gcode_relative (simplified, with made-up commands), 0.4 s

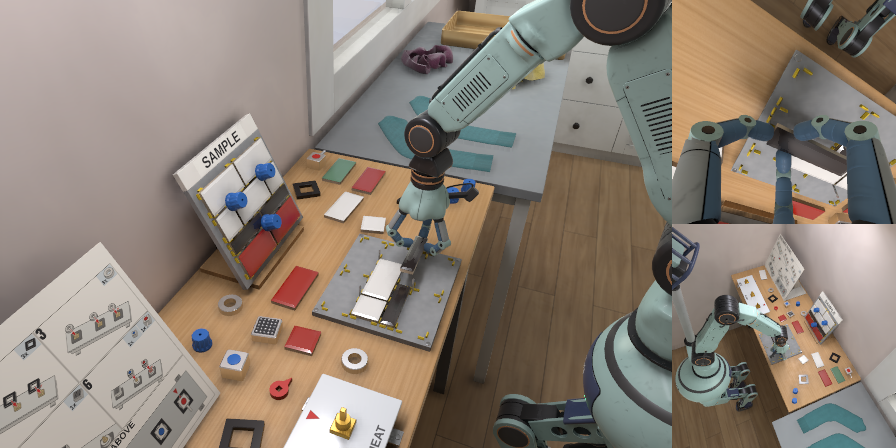R 385 -90 45, 0 0 -100, 0 100 0, 25, tips 0 -21 131, 18 10 131, -18 10 131. Base. Camera 213 735 732, 31 -73 -61, -92 -39 -1

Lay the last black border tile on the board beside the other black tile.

G91 G1 X0.0 Y0.4 Z-1.8 A0.0 B0.0 C0.0 S10.3
